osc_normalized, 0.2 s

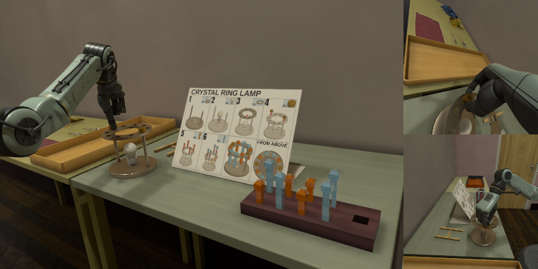R 637 453 160, 0 0 -100, 50 87 0, 7, tips 12 37 148, 27 72 150, 8 54 84, -14 50 75. Base. Camera 297 -530 397, 56 77 -29, 79 -61 -9

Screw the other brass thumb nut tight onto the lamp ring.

[0.000, 0.000, 0.000, 0.000, 0.000, 0.000, 1.00, 0.013, 0.005, -0.005, -0.013, 0.001, 0.000, 0.000, 0.000, 0.000, 0.000, 0.000, 0.000, 0.000, 0.000, 0.000]
